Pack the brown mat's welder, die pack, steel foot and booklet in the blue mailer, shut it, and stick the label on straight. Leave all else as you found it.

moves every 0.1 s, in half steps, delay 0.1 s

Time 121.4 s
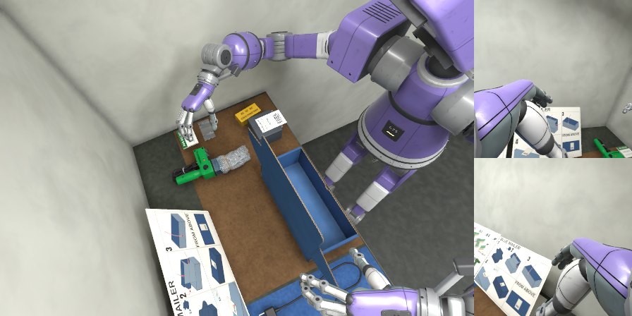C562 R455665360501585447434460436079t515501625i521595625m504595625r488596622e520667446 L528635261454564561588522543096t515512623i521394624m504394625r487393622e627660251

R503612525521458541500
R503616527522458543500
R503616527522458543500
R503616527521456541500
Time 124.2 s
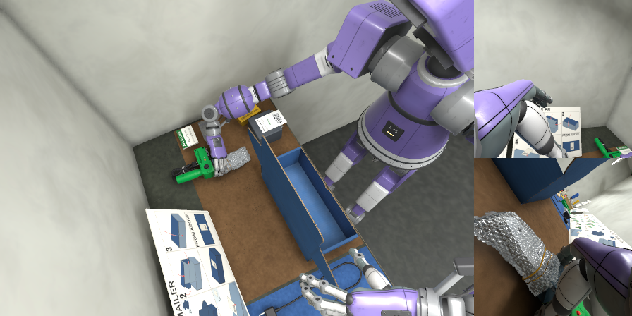C562 R451747371469589466545482412083t515498624i521596625m504596625r488596622e519685420 L528635261454564561588522543096t515512623i521394624m504394625r487393622e627660251

Ri500499501
Rt500503500i500495501m500497500r500497500
Rt500505500i500494500m500495500r500495500
Ri500501500m500495500r500495500
Rt499505500m500495500r500495500
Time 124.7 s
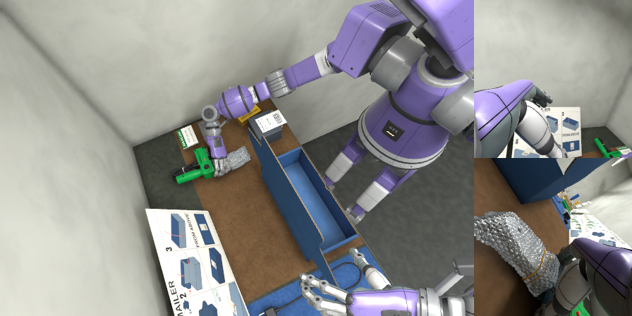C562 R451747370470589466545482413077t516501625i521593626m504593625r488593622e519685420 L528635261454564561588522543096t515512623i521394624m504394625r487393622e627660251

Rt499505500m500495500r500495500
Rm500495500r500495500
Rt500504500i500501500m500495500r500495500
Rt500504500m500499500r500495500
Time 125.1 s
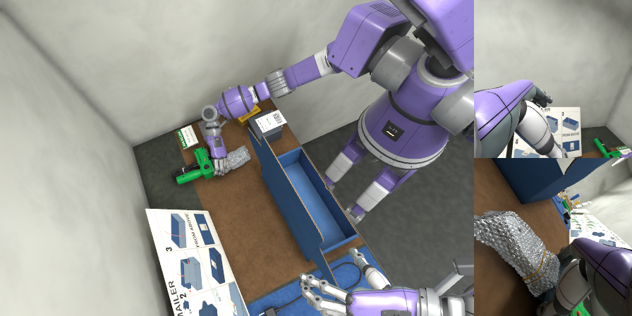C562 R451747371470589466546482413070t515507624i521596626m504587625r488587622e519685420 L528635261454564561588522543096t515512623i521394624m504394625r487393622e627660251

Rt500504500m500501500r500495500
Rt500504500m500501500r499500500
Rt500504500r500501500
hold
